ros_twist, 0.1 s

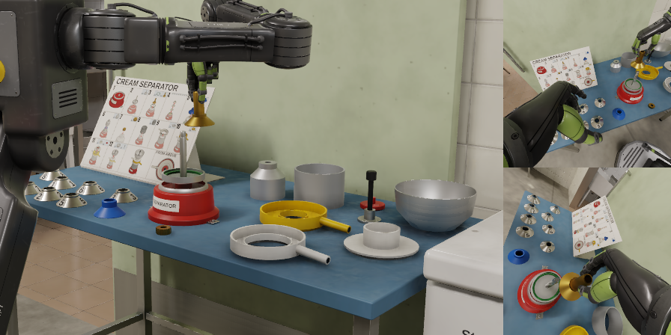R 477 -223 285, 1 0 -100, 80 61 1, 16, tips 15 29 125, 24 60 126, 7 60 125, -10 43 56, -22 42 51. L 395 175 354, -17 -43 -89, -93 36 0, 56, tips 15 1 124, 15 -96 126, 6 -44 74, -10 -41 66, -21 -39 59. Base. Camera -1216 -840 524, 94 27 -22, 28 -96 1

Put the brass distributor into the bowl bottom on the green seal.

right_twist: {linear: {x: -0.072, y: 0.085, z: -0.009}, angular: {x: 0.00, y: 0.00, z: 0.00}}
right_gripper: {position: 0.001}
right_thumb: {thumb_x: 0.000, thumb_y: 0.000, thumb_z: 0.000}
right_index: {index_x: 0.000, index_y: 0.000, index_z: 0.000}
right_middle: {middle_x: 0.000, middle_y: 0.000, middle_z: 0.000}
right_ring: {ring_x: 0.000, ring_y: 0.000, ring_z: 0.000}
right_little: {little_x: 0.000, little_y: 0.000, little_z: 0.000}
left_twist: {linear: {x: -0.003, y: 0.006, z: 0.000}, angular: {x: 0.00, y: 0.00, z: 0.00}}
left_gripper: {position: 0.056}
left_thumb: {thumb_x: 0.000, thumb_y: 0.000, thumb_z: 0.000}
left_index: {index_x: 0.000, index_y: 0.000, index_z: 0.000}
left_middle: {middle_x: 0.000, middle_y: 0.000, middle_z: 0.000}
left_ring: {ring_x: 0.000, ring_y: 0.000, ring_z: 0.000}
left_little: {little_x: 0.000, little_y: 0.000, little_z: 0.000}
cmd_vel: {linear: {x: 0.000, y: 0.000}, angular: {z: 0.00}}
